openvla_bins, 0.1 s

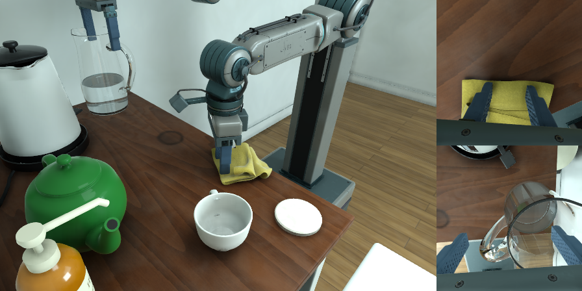R -281 -257 720, -1 83 56, -71 -40 58, 110. L 9 32 625, -2 83 55, -17 -55 82, 44. Camera 392, 1 -83 -56

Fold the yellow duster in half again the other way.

128 128 128 128 128 128 255 129 127 129 128 118 119 101
